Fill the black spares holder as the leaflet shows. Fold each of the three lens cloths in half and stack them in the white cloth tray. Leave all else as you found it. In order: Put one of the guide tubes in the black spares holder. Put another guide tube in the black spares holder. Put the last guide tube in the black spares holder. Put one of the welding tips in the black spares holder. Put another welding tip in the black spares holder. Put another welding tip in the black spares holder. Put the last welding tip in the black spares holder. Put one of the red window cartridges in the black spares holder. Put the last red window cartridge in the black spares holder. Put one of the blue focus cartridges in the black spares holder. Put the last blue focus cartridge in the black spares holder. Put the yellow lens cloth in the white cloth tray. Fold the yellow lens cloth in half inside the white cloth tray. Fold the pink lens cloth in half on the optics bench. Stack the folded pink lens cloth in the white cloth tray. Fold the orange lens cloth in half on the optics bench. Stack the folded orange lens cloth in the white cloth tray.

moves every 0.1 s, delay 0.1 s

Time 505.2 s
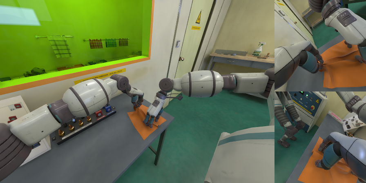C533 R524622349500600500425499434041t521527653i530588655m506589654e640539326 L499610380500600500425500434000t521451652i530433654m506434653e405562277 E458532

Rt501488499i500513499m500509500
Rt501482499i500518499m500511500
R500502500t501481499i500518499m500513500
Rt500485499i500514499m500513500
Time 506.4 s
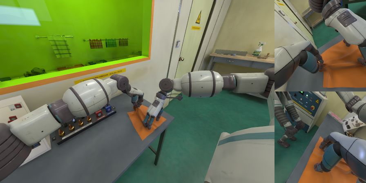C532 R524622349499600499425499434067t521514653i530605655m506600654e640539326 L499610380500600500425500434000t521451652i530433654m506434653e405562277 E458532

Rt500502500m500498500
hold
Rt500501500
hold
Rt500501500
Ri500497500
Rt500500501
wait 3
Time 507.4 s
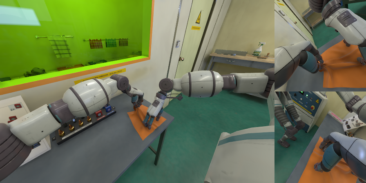C532 R524622349500600500425500434065t521515653i530603655m506598654e640539326 L499610380500600500425500434000t521451652i530433654m506434653e405562277 E458532

R501503501
hold
hold
Rt500499499i500496500m500497500
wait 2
Ri500496500m500497500
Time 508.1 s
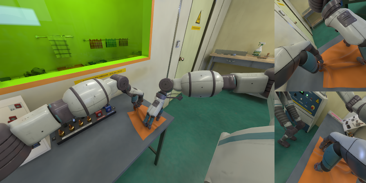C532 R524622349500600500425500434064t522515653i530603655m506595654e640539326 L499610380500600500425500434000t521451652i530433654m506434653e405562277 E458532

hold
Rm500497500
Ri500496500m500497500
Rm500497500
Rm500497500
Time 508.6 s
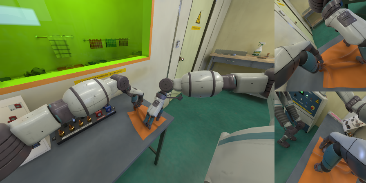C532 R524622349499600499425499434062t521515653i530603655m506591654e640539326 L499610380500600500425500434000t521451652i530433654m506434653e405562277 E458532

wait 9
Ri500491500
hold
hold
Ri500491500
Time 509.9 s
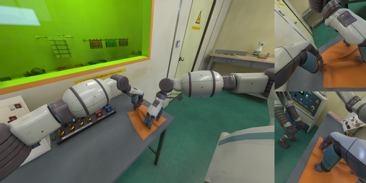C532 R524622349499600499425499434060t521514653i530600655m506589654e640539326 L499610380500600500425500434000t521451652i530433654m506434653e405562277 E458532

hold
Ri500491500
R501503501i500491499
Ri500493500m500494500
Ri500493500
Ri500493500m500493500
hold
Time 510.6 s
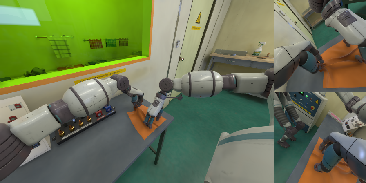C532 R524622349499600499425498434055t522514653i530596655m506584654e640539326 L499610380500600500425500434000t521451652i530433654m506434653e405562277 E458532

Ri500492500
hold
Ri500491499
Ri500490499
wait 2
Ri500491499
Ri500491499
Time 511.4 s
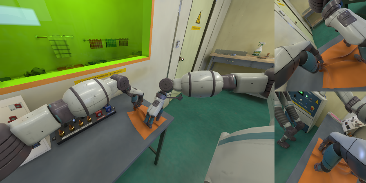C532 R524622349499600499425498434051t522515653i530592656m506580654e640539326 L499610380500600500425500434000t521451652i530433654m506434653e405562278 E458532

hold
Ri500491499
Ri500491499
Ri500491499
Ri500491499
Rt500508500i500503498m500513500
R502503502t500504500i500508498m500516500
Rt500499500i500513498m500516500
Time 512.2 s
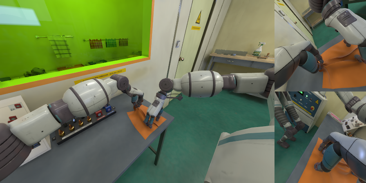C532 R524622349499600499425498434052t522517653i530592655m506587654e640539326 L499610380500600500425500434000t521451652i530433654m506434653e405562277 E458532

Rt500493500i500513499m500513500
Rt500487500i500510500m500512500
Rt500482500i500509501m500514500
R500502500t500481499i500509501m500517500
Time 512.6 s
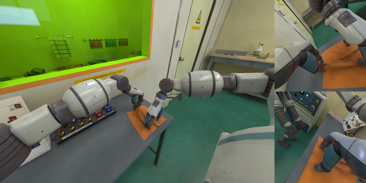C533 R524622349500600500425500434074t522510653i530606654m506603654e640539326 L499610380500600500425500434000t521451652i530433654m506434653e405562277 E458532

Rt500487500i500513501m499520500
Rt500491500i500517499m499520499
Rt500495501i500519498m500520498
R500502499t500496500i500515497m500517498
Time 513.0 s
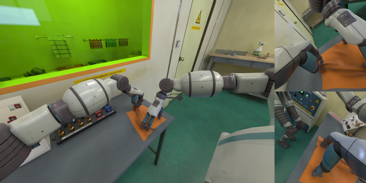C533 R524622349499600499425499434109t521494653i530622654m505624654e640539326 L499610380500600500425500434000t521451652i530433654m506434653e405562277 E458532

R500503500t500496500i500503500
Rt500495499i500495501m500496501
R501502501t501500500i500496501m500493502
Rt500505501i500496501m500491502
